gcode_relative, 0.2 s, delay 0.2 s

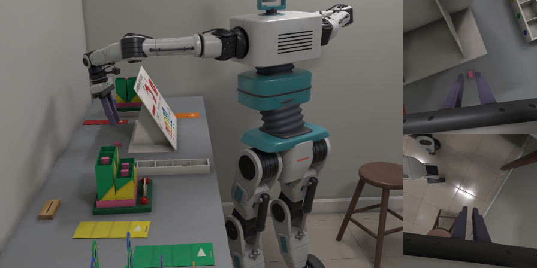R 380 -299 168, 0 1 -100, 98 -21 0, 13. L 402 524 110, -18 -19 -96, -73 68 0, 30. Base. Camera -1365 1247 719, 79 -51 -34, -55 -84 -2

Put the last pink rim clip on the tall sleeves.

T2 G91 G1 X0.0 Y0.4 Z-10.2
